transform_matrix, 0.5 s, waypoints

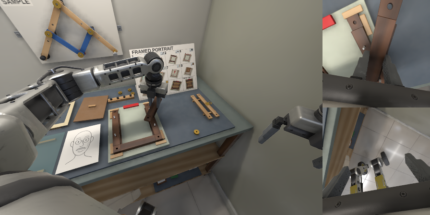R 379 -239 176, 0 0 -100, -22 -97 0, 110. L 496 214 95, 3 4 -100, 8 -100 -4, 27. Base. Head 21 44. Camera 116 30 478, 67 26 -70, 36 -93 0
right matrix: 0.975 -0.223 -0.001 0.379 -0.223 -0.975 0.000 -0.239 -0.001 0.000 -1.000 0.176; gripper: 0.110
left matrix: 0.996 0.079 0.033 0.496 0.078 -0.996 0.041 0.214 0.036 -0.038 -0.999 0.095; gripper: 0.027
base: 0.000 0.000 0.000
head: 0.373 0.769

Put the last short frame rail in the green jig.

left matrix: 0.749 -0.657 0.082 0.485 -0.662 -0.741 0.110 0.327 -0.012 -0.137 -0.991 0.086; gripper: 0.017
